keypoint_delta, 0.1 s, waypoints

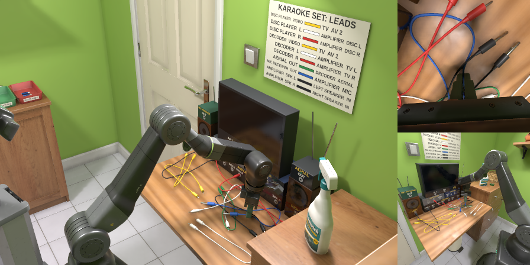R 183 993 1128, -9 100 2, -23 0 -97, 3. Base. Camera 1822, 0 49 87, 100 1 0

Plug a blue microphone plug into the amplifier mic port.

R510479498499499495501499504 B500500500
